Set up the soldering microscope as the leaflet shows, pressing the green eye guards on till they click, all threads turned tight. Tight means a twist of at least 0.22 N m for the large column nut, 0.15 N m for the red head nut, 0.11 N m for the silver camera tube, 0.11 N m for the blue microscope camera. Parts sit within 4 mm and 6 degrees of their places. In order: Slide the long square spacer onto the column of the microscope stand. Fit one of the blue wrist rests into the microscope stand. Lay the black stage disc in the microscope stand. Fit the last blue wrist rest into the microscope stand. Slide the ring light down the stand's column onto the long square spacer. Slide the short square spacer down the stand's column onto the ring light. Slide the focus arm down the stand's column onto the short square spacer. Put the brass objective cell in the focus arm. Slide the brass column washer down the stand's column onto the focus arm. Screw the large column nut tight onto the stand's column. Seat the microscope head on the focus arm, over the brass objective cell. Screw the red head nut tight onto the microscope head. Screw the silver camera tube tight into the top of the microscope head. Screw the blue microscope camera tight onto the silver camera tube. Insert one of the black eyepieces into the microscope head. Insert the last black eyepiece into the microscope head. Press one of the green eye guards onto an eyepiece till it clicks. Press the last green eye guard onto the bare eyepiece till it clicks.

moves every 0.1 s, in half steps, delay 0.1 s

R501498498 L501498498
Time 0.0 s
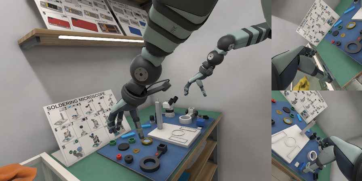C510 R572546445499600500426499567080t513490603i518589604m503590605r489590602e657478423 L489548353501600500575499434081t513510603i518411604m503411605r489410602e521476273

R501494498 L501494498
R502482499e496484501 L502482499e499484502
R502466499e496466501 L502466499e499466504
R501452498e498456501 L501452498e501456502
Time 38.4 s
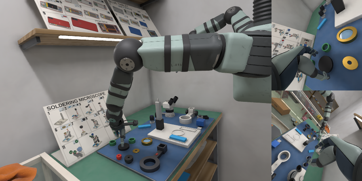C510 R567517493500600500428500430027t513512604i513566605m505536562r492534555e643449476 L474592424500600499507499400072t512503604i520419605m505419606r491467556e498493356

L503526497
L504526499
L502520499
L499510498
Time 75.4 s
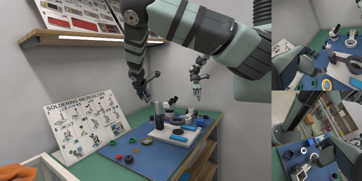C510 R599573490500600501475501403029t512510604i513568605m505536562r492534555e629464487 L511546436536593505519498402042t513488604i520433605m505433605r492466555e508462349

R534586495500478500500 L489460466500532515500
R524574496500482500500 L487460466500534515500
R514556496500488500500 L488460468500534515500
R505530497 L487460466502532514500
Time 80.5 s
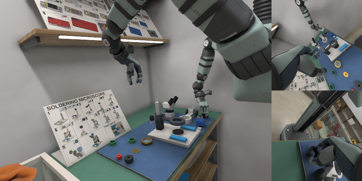C510 R604592490500600501486501401017t513518604i513560605m505536557r492534551e622479492 L497518412501600499442500419042t513488604i520433605m505433605r492466555e519448335

R479450489500526500500
R467452486500534500500m500500498r500500498
R461456483500536500500
R458458482500538500500
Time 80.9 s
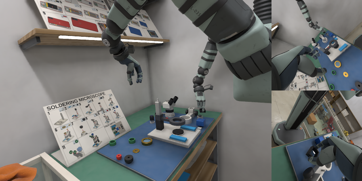C510 R596581487500600501461501408017t513518604i513560605m505536555r492534549e629471490 L497518412501600499442500419042t513488604i520433605m505433605r492466555e519448335

R458460480500538500500m500501498r500501498
R456462480500538500500e531482494
R456464480500536500500e528486495
R454464481500536500500
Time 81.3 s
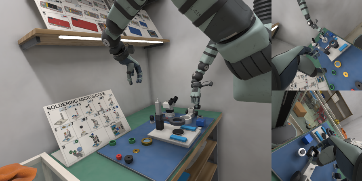C510 R588574483501600501439501421017t513518604i513560605m505537553r492535547e636466489 L497518412501600499442500419042t513488604i520433605m505433605r492466555e519448335

R453466479500538500500r499501500
R453466479500538500500
R453466479501536502500
R453466479501536502500
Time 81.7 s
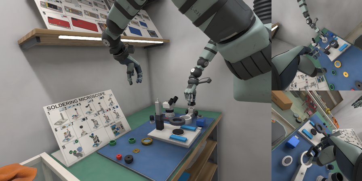C510 R577567479501600501419501441018t513518604i513560605m505537553r491536547e638462487 L497518412501600499442500419042t513488604i520433605m505433605r492466555e519448335

R453468477500538500500
R453468479500538500500
R453468479500538500500
R451468480500538500500
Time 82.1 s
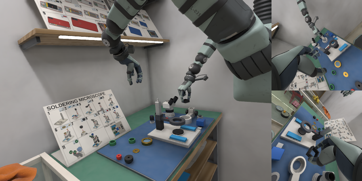C510 R567560475500600501406501466018t513518604i513560605m505537553r491536547e636458483 L497518412501600499442500419042t513488604i520433605m505433605r492466555e519448335

R451470480500536500500
R451470480500536500500
R453468479501538502500
R453468479501538502500
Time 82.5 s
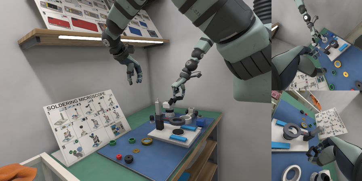C510 R554553470500600500400500497017t513518604i513560605m505537553r491536547e628452478 L497518412501600499442500419042t513488604i520433605m505433605r492466555e519448335

R451470480500538500500
R451472480500538500500
R451472478500538500500
R451470478500538500500e447482448
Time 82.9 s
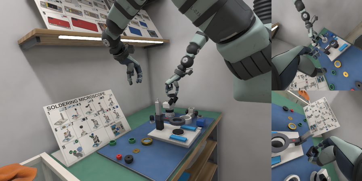C510 R543547465500600500403500524017t513518604i513560605m505537553r491536547e616446467 L497518411501600499442500419042t513488604i520433605m505433605r492466555e519448335

R449472480501538502500
R449474480501538502500
R449478480500538500500
R449486478500538500500
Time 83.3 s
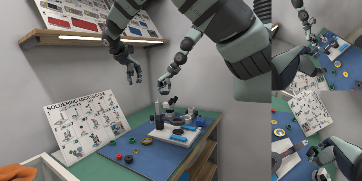C510 R533542461500600500412500547017t513518604i513560605m505537553r491536547e605443454 L497518411501600499442500419042t513488604i520433605m505433605r492466555e519448335

R454504481500534500500
R463522485500528500500
R482534492501516502500
R498536499501506502500
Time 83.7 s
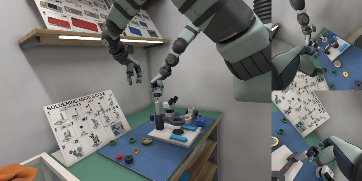C510 R524547457500600500423500564017t513518604i513560605m505537553r491536547e594448446 L497519411501600500442500419042t513488604i520433605m505433605r492466555e519448335

R504522501
hold
hold
hold
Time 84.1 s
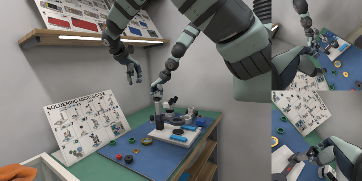C510 R525549457500600499423500564017t513518604i513560605m505537553r491536547e592449446 L497518411501600500442500419042t513488604i520433605m505433605r492466555e519448335

hold
hold
hold
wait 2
R504498501
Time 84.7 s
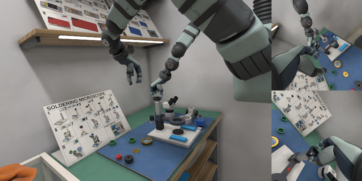C510 R525549457500600499423500564017t513518604i513560605m505537553r491536547e592449446 L497518411501600500442500419042t513488604i520433605m505433605r492466555e519448335

R505498503
hold
R504500501
hold
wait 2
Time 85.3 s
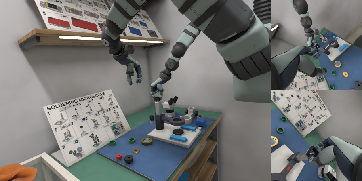C510 R525549458500600499423500564017t513518604i513560605m505537553r491536547e592449447 L497518411501600500442500419042t513488604i520433605m505433605r492466555e519448335

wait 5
R504500499498500501500
R503504497496500501500
R503508497497500503500
R501510498
R502510499
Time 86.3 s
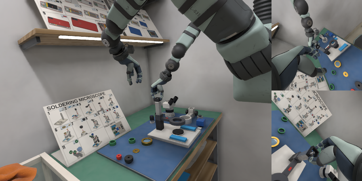C510 R525551457499600498423500564017t513518604i513560605m505537553r491536547e592450448 L497518411501600500442500419042t513488604i520433605m505433605r492466555e519448335

R502510499
R504510499
R504508499
R504508501
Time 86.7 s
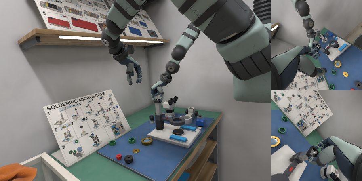C510 R525553457498600498423500564017t513518604i513560605m505537553r491536547e591451448 L497518411501600500442500419042t513488604i520433605m505433605r492466555e519448335

R502510501
R502508499
hold
R504500501
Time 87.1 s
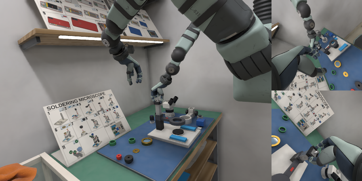C510 R525555457499600498423500564017t513518604i513560605m505537553r491536547e590452448 L497518411501600500442500419042t513488604i520433605m505433605r492466555e519448335

hold
hold
R504500501495500503500
R504502501489500507500
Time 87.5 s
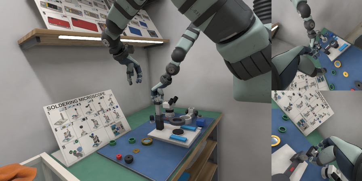C510 R525555457498600496423501564017t513518604i513560605m505537553r491536547e590452449 L497518411501600500442500419042t513488604i520433605m505433605r492466555e519448335

R505506503487500512500
R505506503483500515500
R507506502481500515500
R507506502480500518500
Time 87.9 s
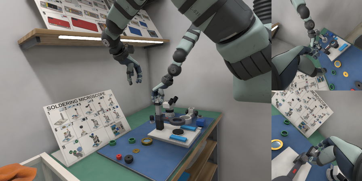C510 R525557457486598483423501564017t513519604i513560606m505537553r491536547e594454458 L497518411501600500442500419042t513488604i520433605m505433605r492466555e519448335

R505506505480500518500
R507508504481500515500
R505508503481500515500
R505508503480500518500
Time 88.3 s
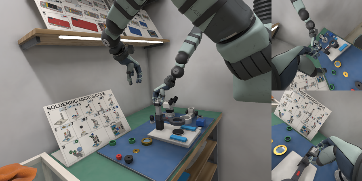C510 R525558458475592469423501564017t513518604i513560606m505537553r491536547e599458468 L497518411501600500442500419042t513488604i520433605m505433605r492466555e519448335

R507508502480500518500
R507508502479500516500
R505510503481500515500
R505516503483500515500
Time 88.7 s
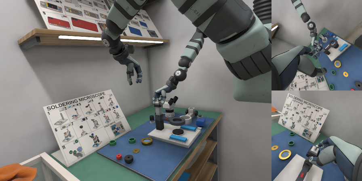C510 R525560458464583457423501564017t513519604i513560606m505537553r491536547e605465478 L497518411501600500442500419042t513488604i520433605m505433605r492466555e519448335

R504534501490500509500
R504548501
R502546499
R502534499
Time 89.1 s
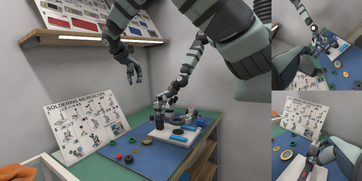C510 R525568458463581454423501564017t513519604i513560606m505537553r491536547e604474482 L497518411501600500442500419042t513488604i520433605m505433605r492466555e519448335

R504516499
R504504499
hold
hold
Rt500510498i501488497
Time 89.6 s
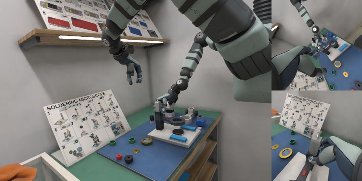C510 R525570458462581455423501564018t513518604i513560605m505537553r491536547e603475482 L497518411501600500442500419042t513488604i520433605m505433605r492466555e519448335

Rt500503499i500496499
Rt500499500i500501500
hold
Rt500499500i500501500
Rt500499500
Rt500497500i500503500
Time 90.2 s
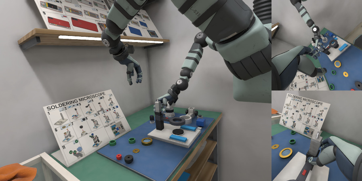C510 R526570458463581454423501564021t513516604i513563606m505537553r491536547e603475482 L497518411501600500442500419042t513488604i520433605m505433605r492466555e519448335

Rt500495500i500506500m500499503r500499502
Rt500496500i500504500m500500505r500498505
Rm500500505r501498505
Rm500500505r501499505
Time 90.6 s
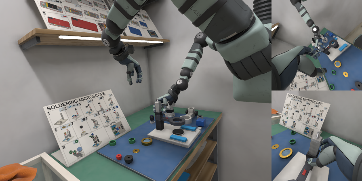C510 R526570458462581454423501564027t513512604i513567606m505537557r491534551e603475482 L497518411501600500442500419042t513488604i520433605m505433605r492466555e519448335

Rm500500504r500500504
Rm500500503
Rm500500502
hold
hold
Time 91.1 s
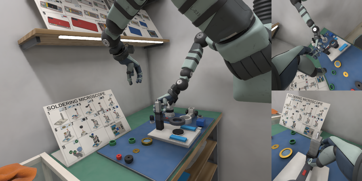C510 R526570458462581454423501564027t513512604i513567606m505537562r491534555e603475482 L497518411501600500442500419042t513488604i520433605m505433605r492466555e519448335

hold
hold
R502500499
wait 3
R508484506
R514472513
R511478510
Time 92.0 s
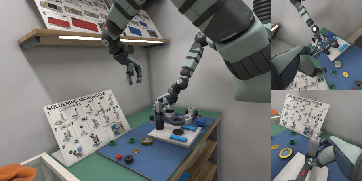C510 R527567460462581455423501564027t513512604i513567606m505537562r491534555e605473483 L497518411501600500442500419042t513488604i520433605m505433605r492466555e519448335

R507492502
hold
hold
hold
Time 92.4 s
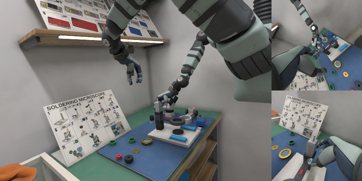C510 R527566460462581455423501564027t513512604i513567606m505537562r491534555e606472483 L497518411501600500442500419042t513488604i520433605m505433605r492466555e519448335

R502500499t500497501i501503501m500500504
Rt500491501i502511501m499504519
Rt500484500i504515500m499523537
Rt500482498i505517498m500544536
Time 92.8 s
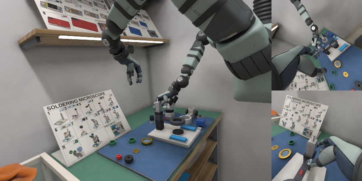C510 R527567460462581455423501564051t513500605i516580606m504548593r491534555e606473483 L497518411501600500442500419042t513488604i520433605m505433605r492466555e519448335

Rt500486498i505512498m501546522
Rm501531505
Rm501515500
hold
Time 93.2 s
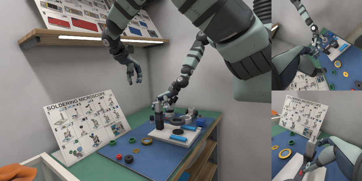C510 R527567460462581454423501564080t513490603i519588605m505587605r491534555e606473483 L497518411501600500442500419042t513488604i520433605m505433605r492466555e519448335

hold
R515496509502506499500t500502501i500498501m500498500
R528494520503514497500t500505502i500495501m500494500
R540496527507524494500t500508501i500491500m500491500
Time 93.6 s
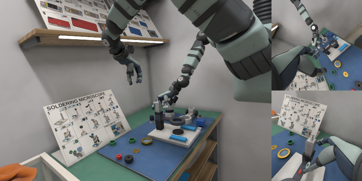C510 R530566463461582457427501568080t513491604i519585606m505587605r491534555e607471483 L497518411501600500442500419042t513488604i520433605m505433605r492466555e519448335

R545504530508532492500t500510501i500490500m500489500
R547508529510534489500t500510500i500490500m500489500
R547510529510536489500t500510500i500491500m500489500
R545508530507536488500t500509500i500496500m500495500
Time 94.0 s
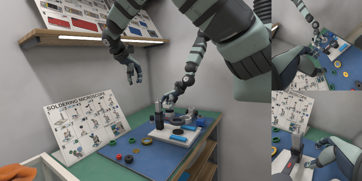C510 R540568471458587475449501586053t513505605i519571606m505572605r491534555e606467480 L497518411501600500442500419042t513488604i520433605m505433605r492466555e519448335

R545508530507534488500t500504500i501497500m500495500e476490477
R547508529507536488500t500503500e471494476
R549506531505536486500i500499500m500498500
R549504531505536486500t500507499i499496499m500496499r500500498
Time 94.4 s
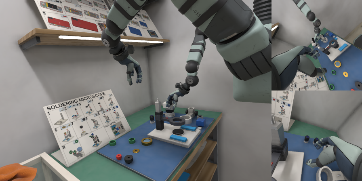C510 R549570477462591486469501595047t513509605i520570606m505569605r491534555e601465475 L497518411501600499442500419042t513488604i520433605m505433605r492466555e519448335

R547504531505536486500t500501500i500499500m500499500r501500500
R547504531502536485500m500501500r500500501
R547504531502536485500r500500501
R547502531502536485500m500501500
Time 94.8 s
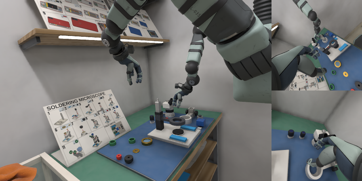C510 R559571484470595497495501600045t513511605i520569606m505568605r492534555e596464470 L497518411501600500442500419042t513488604i520433605m505433605r492466555e519448335

R547504531500536485500
R547504531498536486500
R550504533498536486500
R550502535496536486500
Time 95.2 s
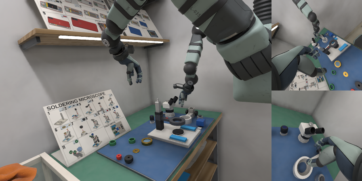C510 R571572492482598504525501597046t513510605i520569606m505569605r492534555e595464470 L497518411501600500442500419042t513488604i520433605m505433605r492466555e519448335

R548504533496534486500
R548506533495534487500
R548508533495536487500
R546512534493536489500
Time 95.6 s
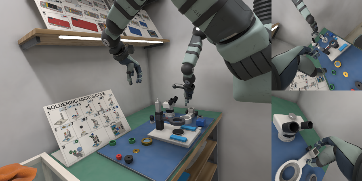C510 R581574499493600504550501587046t513510605i520569606m505569605r492534555e598466473 L497518411501600500442500419042t513488604i520433605m505433605r492466555e519448335

R543516532493534489500
R534524526494526491500e504532524
R525528518496518493500
R515518509
